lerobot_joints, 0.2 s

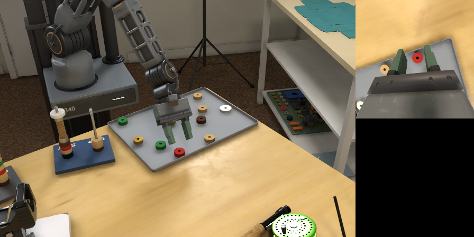R joints -31 34 114 -104 19 -53, 538 217 68, 65 2 -76, 3 -100 0, 42. Torso joints 412. Base. Camera 1396 -92 729, -79 28 -55, 36 93 -4
{"j1.pos": -31.0, "j2.pos": 33.9, "j3.pos": 113.9, "j4.pos": -103.5, "j5.pos": 19.4, "j6.pos": -52.7, "grip.pos": 45, "t1.pos": 412.4, "forward.pos": 0.0, "left.pos": 0.0, "turn_left.pos": 0.0}

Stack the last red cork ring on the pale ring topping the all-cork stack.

{"j1.pos": -30.9, "j2.pos": 34.7, "j3.pos": 113.9, "j4.pos": -106.2, "j5.pos": 19.4, "j6.pos": -50.2, "grip.pos": 45, "t1.pos": 412.3, "forward.pos": 0.0, "left.pos": 0.0, "turn_left.pos": 0.0}
